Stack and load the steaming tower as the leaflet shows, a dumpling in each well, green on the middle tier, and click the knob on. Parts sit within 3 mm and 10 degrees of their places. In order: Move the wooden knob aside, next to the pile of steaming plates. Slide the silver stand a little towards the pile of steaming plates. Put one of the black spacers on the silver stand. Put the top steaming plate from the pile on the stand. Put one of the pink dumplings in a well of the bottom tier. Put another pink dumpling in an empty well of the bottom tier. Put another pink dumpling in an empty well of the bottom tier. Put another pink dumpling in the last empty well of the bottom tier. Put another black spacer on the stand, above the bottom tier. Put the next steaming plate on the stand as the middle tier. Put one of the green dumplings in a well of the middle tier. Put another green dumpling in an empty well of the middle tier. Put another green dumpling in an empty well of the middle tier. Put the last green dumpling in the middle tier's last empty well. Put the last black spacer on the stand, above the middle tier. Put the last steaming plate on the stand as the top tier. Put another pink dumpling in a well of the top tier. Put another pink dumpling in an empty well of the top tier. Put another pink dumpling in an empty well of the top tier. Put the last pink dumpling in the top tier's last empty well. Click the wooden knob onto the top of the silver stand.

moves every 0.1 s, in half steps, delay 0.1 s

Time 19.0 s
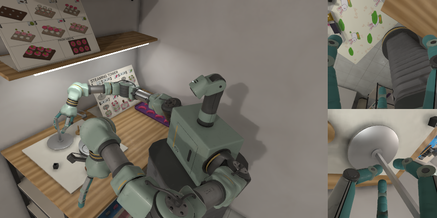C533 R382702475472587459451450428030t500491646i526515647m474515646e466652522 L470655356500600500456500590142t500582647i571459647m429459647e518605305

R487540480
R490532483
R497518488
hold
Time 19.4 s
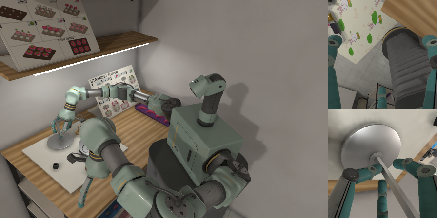C533 R380708472473587458452450428031t500490646i526515647m474515646e463655519 L470655356500600500456500590142t500582647i571459647m429459647e518605305

R503498497
Rt500501501
hold
hold
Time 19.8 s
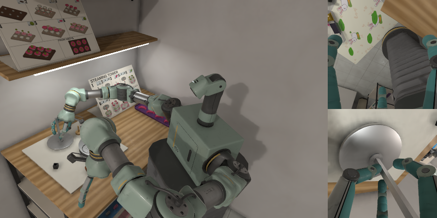C533 R379709472473587459452450428031t500490647i526515647m474515646e463656518 L470655356500600500456500590142t500582647i571459647m429459647e518605305

Rt500501500
Rt500501499i493496502m507496502
Ri485491494m515491494
Rt500501498i485491494m515491494
Rt500501498i485491493m515492493
Rt500501498i486492491m514492491
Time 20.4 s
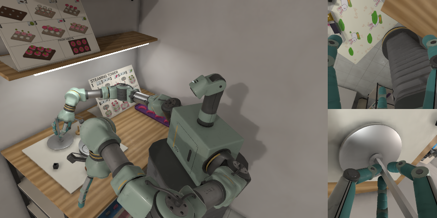C533 R379710472473587459452450428010t500490646i512507643m488507642e463656518 L470655356500600500456500590142t500582647i571459647m429459647e518605305

Ri486493491m514493491
Rt500503500i486494491m514494491
Ri487495492
Rt500505501
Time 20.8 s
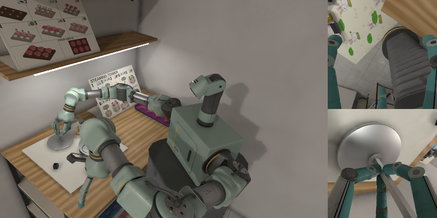C533 R379710472473587459452450428007t500489646i510504641m489504641e463656518 L470655356500600500456500590142t500582647i571459647m429459647e518605305

Rt500506500
Rt500506500
hold
hold
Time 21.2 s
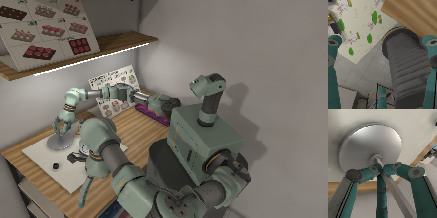C533 R379709472473587459452451428005t500491649i510504641m489504641e463655518 L470655356500600500456500590142t500582647i571459647m429459647e518605305

hold
R503492497
R504486494
R506484489
R510482483
R514482478
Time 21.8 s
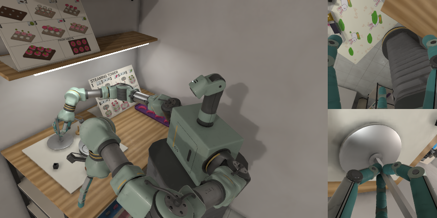C533 R380709472473587459452451427005t500490649i510503641m489503641e463655518 L469655356500600500456500590142t500582647i571459647m429459647e518605305

R515482476
R516482477
R514484478t500497497
R515482480t500492498
